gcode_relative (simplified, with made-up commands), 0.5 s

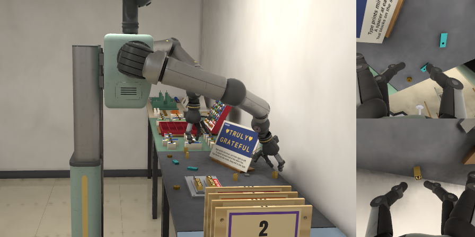R 692 63 58, 42 26 -87, -44 90 5, 35, tips 0 -27 145, 23 102 129, 0 25 146, -23 103 129. L 362 299 126, 3 4 -100, -62 -79 -5, 44, tips 0 32 145, 23 -103 129, 0 -30 147, -23 -102 129. Base. Camera 52 -1687 611, 11 98 -19, 99 -11 2

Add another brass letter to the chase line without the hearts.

T1 G91 G1 X0.2 Y7.0 Z-2.6 A-0.1 B-0.1 C-0.4 S35.2
T2 G91 G1 X0.0 Y-0.3 Z0.1 A0.0 B0.0 C0.0 S45.0
